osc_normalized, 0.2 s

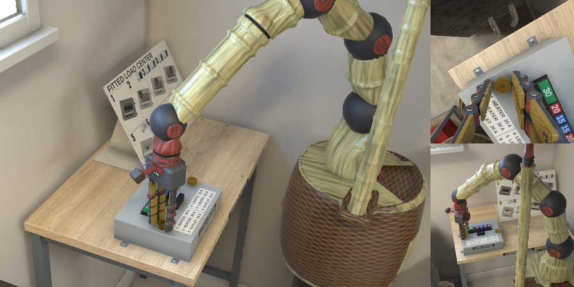R 390 454 96, 0 0 -100, 94 -35 0, 33. Camera -97 1357 975, 32 -78 -53, -90 -43 10

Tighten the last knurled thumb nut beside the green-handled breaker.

[0.000, 0.001, 0.144, 0.000, 0.000, 0.000, 0.50]
